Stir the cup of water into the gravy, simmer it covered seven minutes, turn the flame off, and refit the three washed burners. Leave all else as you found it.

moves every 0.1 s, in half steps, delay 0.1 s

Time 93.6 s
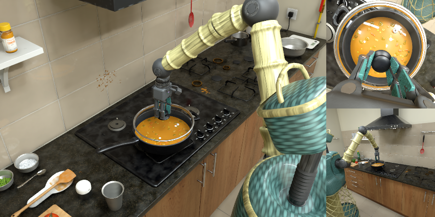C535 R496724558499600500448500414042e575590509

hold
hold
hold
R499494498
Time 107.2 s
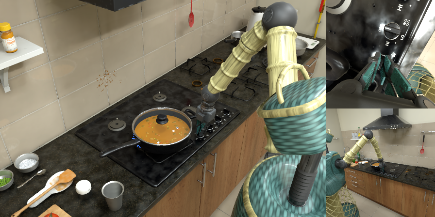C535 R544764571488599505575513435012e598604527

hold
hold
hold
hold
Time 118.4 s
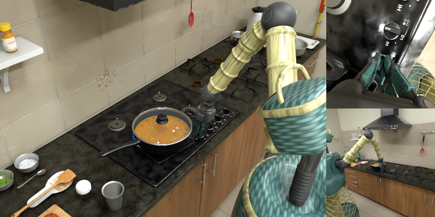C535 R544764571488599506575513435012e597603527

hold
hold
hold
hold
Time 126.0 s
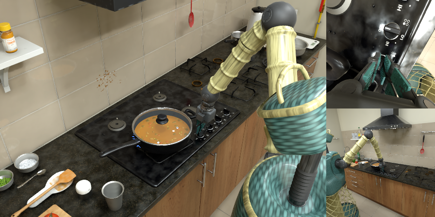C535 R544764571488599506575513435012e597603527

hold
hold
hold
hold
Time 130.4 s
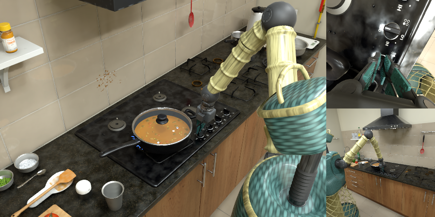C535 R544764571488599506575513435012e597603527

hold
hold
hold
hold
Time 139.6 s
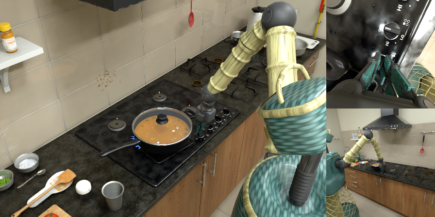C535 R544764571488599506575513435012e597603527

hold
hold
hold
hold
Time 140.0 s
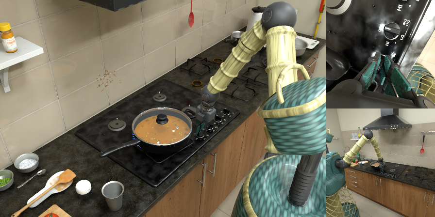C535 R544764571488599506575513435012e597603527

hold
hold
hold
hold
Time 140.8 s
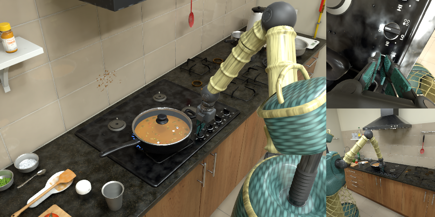C535 R544764571488599506575513435012e597603527

hold
hold
hold
hold
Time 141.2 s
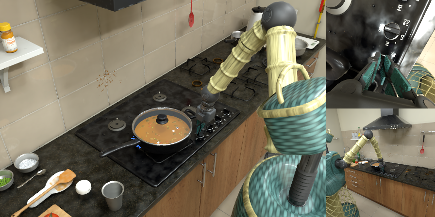C535 R544764571488599506575513435012e597603527

hold
hold
hold
hold
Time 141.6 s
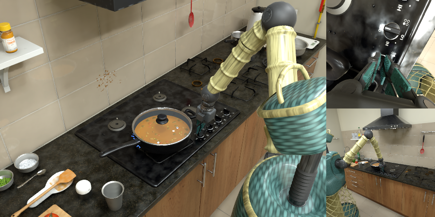C535 R544764571488599506575513435012e597603527

hold
hold
hold
hold
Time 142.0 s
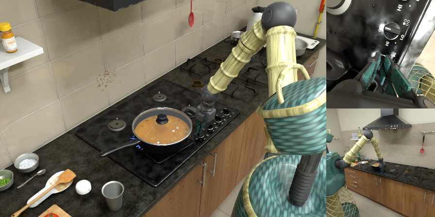C535 R544764571488599506575513435012e597603527

hold
hold
hold
hold
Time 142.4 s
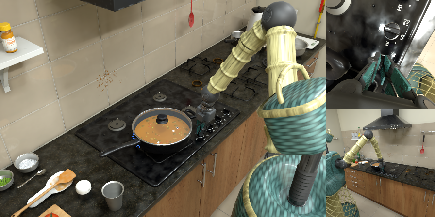C535 R544764571488599506575513435012e597603527

hold
hold
hold
hold
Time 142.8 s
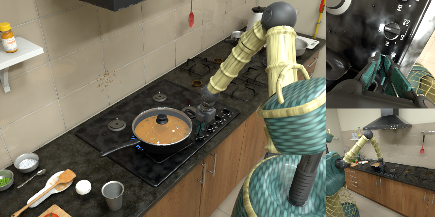C535 R544764571488599506575513435012e597603527

hold
hold
hold
hold
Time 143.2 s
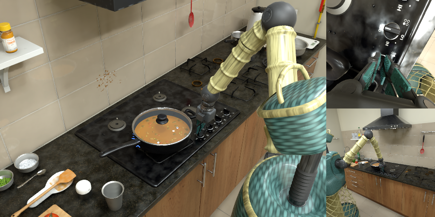C535 R544764571488599506575513435012e597603527

hold
hold
hold
hold
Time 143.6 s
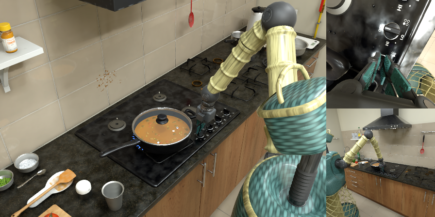C535 R544764571488599506575513435012e597603527

hold
hold
hold
hold
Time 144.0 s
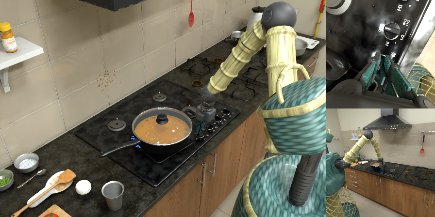C535 R544764571488599506575513435012e597603527

hold
hold
hold
hold
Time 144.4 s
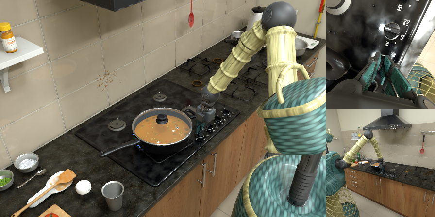C535 R544764571488599506575513435012e597603527

hold
hold
hold
hold
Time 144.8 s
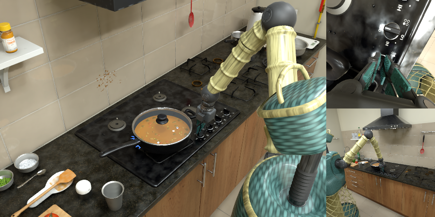C535 R544764571488599506575513435012e597603527

hold
hold
hold
hold
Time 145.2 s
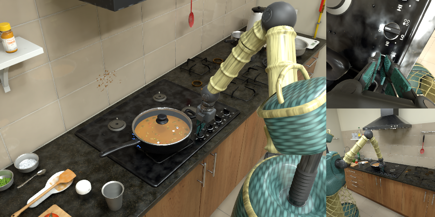C535 R544764571488599506575513435012e598603527

hold
hold
hold
hold
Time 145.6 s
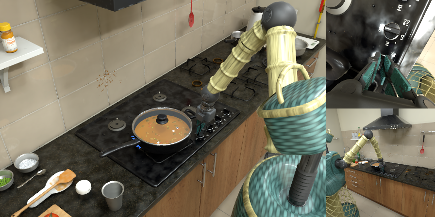C535 R544764571488599506575513435012e597603527

hold
hold
hold
hold
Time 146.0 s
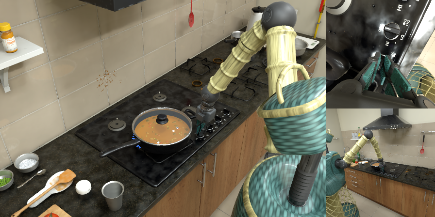C535 R544764571488599506575513435012e597603527

hold
hold
hold
hold
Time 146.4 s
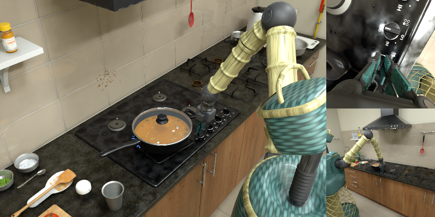C535 R544764571488599506575513435012e598603527

hold
hold
hold
hold
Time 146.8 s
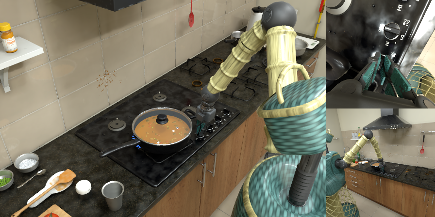C535 R544764571488599506575513435012e597603527

hold
hold
hold
hold
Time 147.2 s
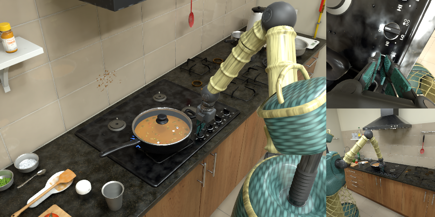C535 R544764571488599506575513435012e597603527

hold
hold
hold
hold
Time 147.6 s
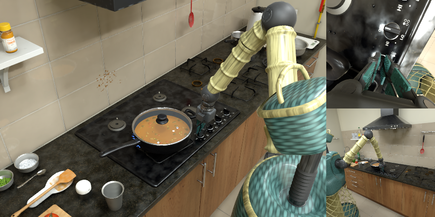C535 R544764571488599506575513435012e598603527

hold
hold
hold
hold
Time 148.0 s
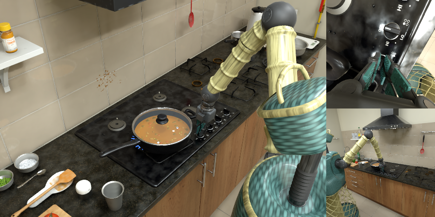C535 R544764571488599506575513435012e597603527

hold
hold
hold
hold
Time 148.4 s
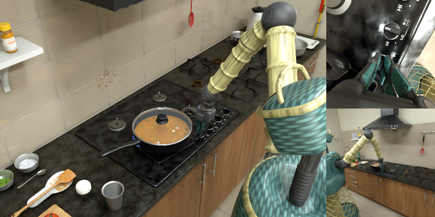C535 R544764571488599506575513435012e597603527

hold
hold
hold
hold
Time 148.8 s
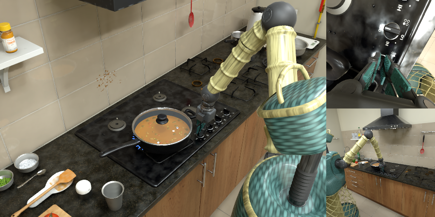C535 R544764571488599506575513435012e598603527

hold
hold
hold
hold
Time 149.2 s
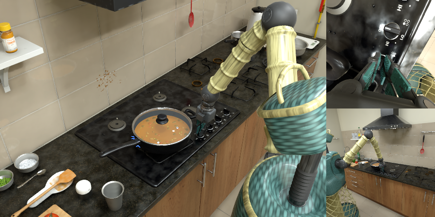C535 R544764571488599506575513435012e598603527

hold
hold
hold
hold
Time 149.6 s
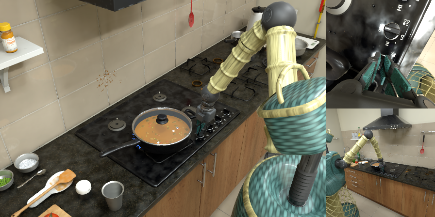C535 R544764571488599506575513435012e597603527

hold
hold
hold
hold
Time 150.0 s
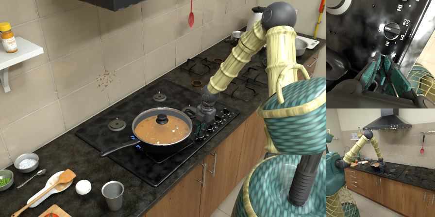C535 R544764571488599506575513435012e598603527

hold
hold
hold
hold
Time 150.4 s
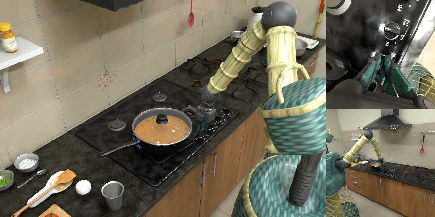C535 R544764571488599506575513435012e598603527

hold
hold
hold
hold
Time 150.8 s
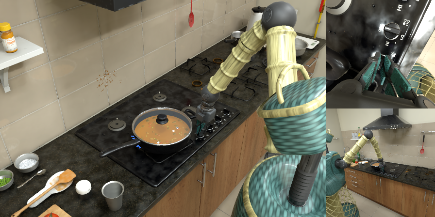C535 R544764571488599506575513435012e597603527

hold
hold
hold
hold
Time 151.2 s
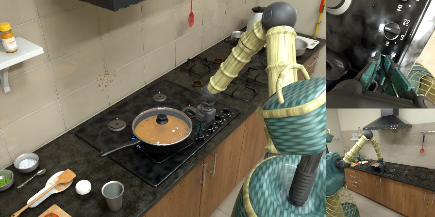C535 R544764571488599506575513435012e598603527

hold
hold
hold
hold
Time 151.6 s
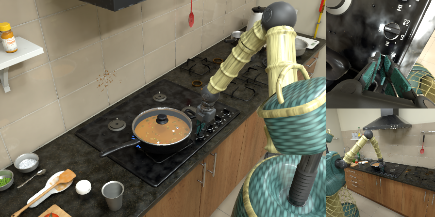C535 R544764571488599506575513435012e598603527

hold
hold
hold
hold
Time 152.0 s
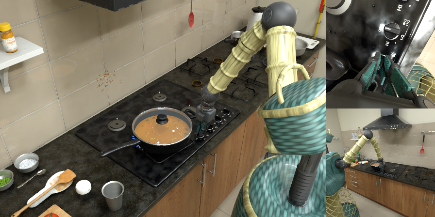C535 R544764571488599506575513435012e597603527

hold
hold
hold
hold
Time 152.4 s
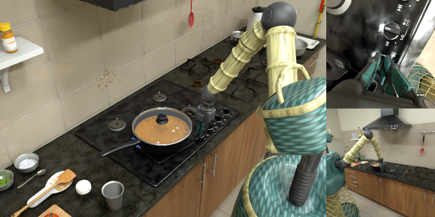C535 R544764571488599506575513435012e598603527

hold
hold
hold
hold
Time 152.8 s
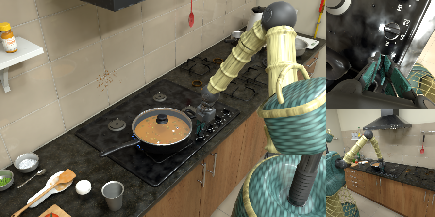C535 R544764571488599506575513435012e598603527

hold
hold
hold
hold
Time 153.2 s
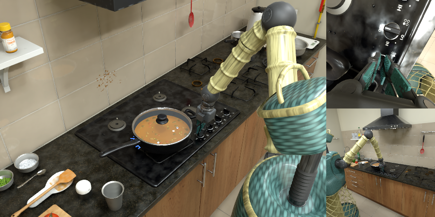C535 R544764571488599506575513435012e597603527

hold
hold
hold
hold
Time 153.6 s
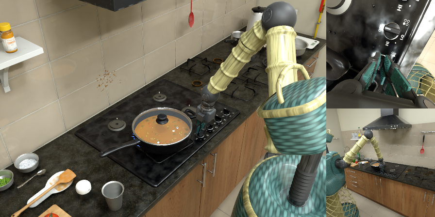C535 R544764571488599506575513435012e598603527

hold
hold
hold
hold
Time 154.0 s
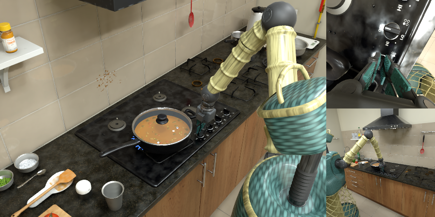C535 R544764571488599506575513435012e598603527

hold
hold
hold
hold
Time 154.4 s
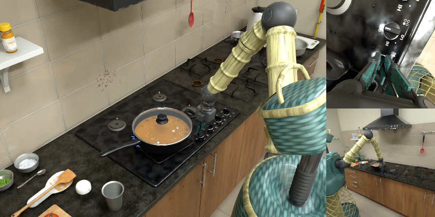C535 R544764571488599506575513435012e597603527

hold
hold
hold
hold
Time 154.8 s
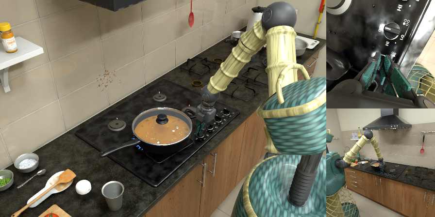C535 R544764571488599506575513435012e598603527

hold
hold
hold
hold
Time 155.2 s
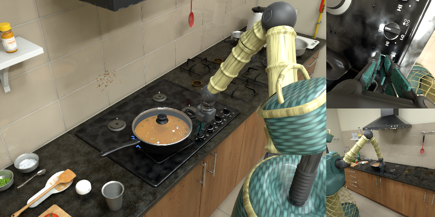C535 R544764571488599506575513435012e598603527

hold
hold
hold
hold
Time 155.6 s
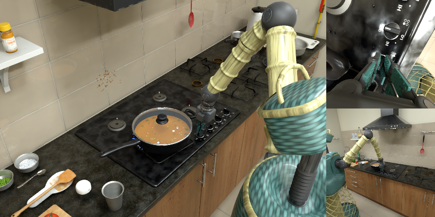C535 R544764571488599506575513435012e597603527

hold
hold
hold
hold
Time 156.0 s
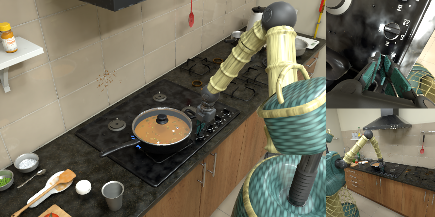C535 R544764571488599506575513435012e598603527

hold
hold
hold
hold
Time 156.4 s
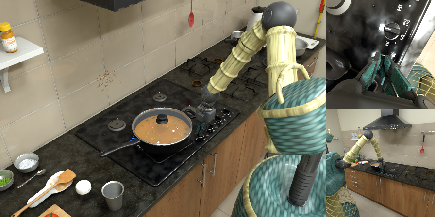C535 R544764571488599506575513435012e597603527

hold
hold
hold
hold
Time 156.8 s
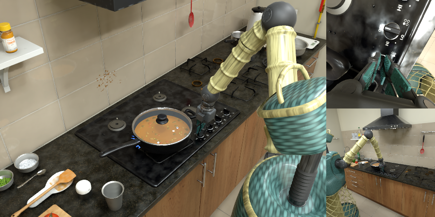C535 R544764571488599506575513435012e597603527

hold
hold
hold
hold
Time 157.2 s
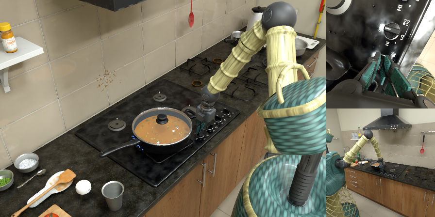C535 R544764571488599506575513435012e598603527

hold
hold
hold
hold
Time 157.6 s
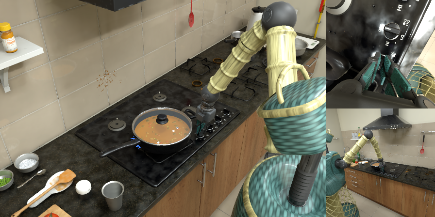C535 R544764571488599506575513435012e597603527

hold
hold
hold
hold
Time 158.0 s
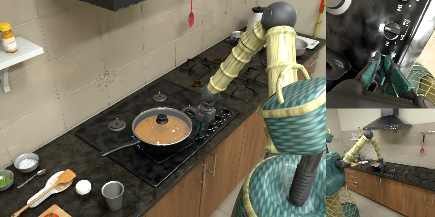C535 R544764571488599506575513435012e597603527

hold
hold
hold
hold
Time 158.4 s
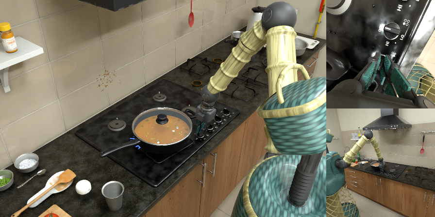C535 R544764571488599506575513435012e598603527

hold
hold
hold
hold
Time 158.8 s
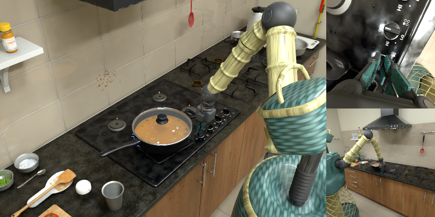C535 R544764571488599506575513435012e597603527

hold
hold
hold
hold
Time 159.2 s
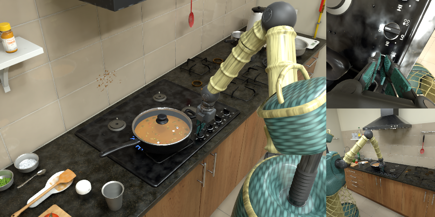C535 R544764571488599506575513435012e597603527

hold
hold
hold
hold
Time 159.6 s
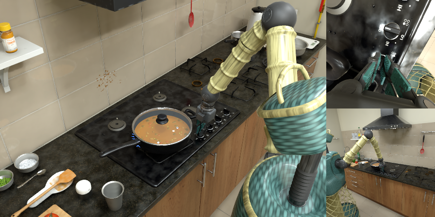C535 R544764571488599506575513435012e598603527

hold
hold
hold
hold
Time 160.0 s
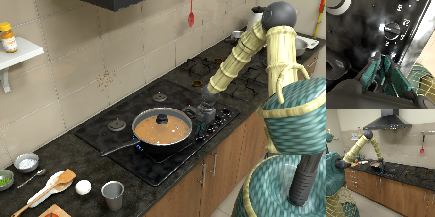C535 R544764571488599506575513435012e598603527

hold
hold
hold
hold
